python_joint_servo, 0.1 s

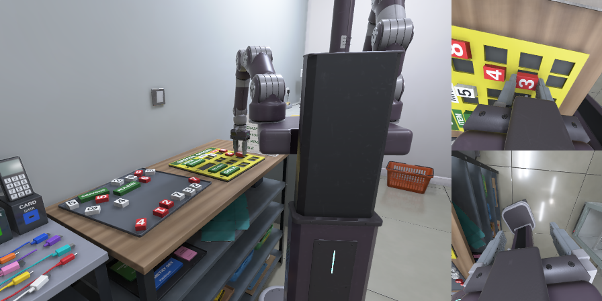R joints 10 -5 29 129 0 27 2, 293 -231 239, 0 0 -100, -21 -98 0, 94. L joints 15 48 29 82 0 21 -45, 459 298 45, 0 0 -100, -50 -87 0, 42. Torso joints 825. Base. Camera -842 252 457, 95 9 -30, 9 -100 -2
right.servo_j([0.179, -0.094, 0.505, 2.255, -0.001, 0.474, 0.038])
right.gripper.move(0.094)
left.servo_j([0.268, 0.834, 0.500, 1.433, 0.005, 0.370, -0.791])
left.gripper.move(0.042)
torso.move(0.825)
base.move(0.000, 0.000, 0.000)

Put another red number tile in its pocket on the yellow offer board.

left.servo_j([0.268, 0.849, 0.504, 1.424, 0.006, 0.360, -0.792])
left.gripper.move(0.032)
